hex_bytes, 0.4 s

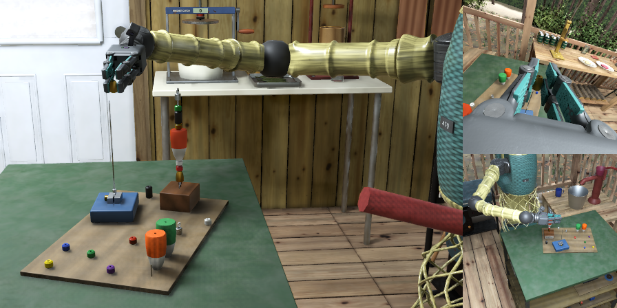R -247 230 1254, -7 20 -98, -100 0 7, 16. Camera 531, 0 30 95, 100 0 0

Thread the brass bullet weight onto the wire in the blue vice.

85880A9726C0A2581FE48
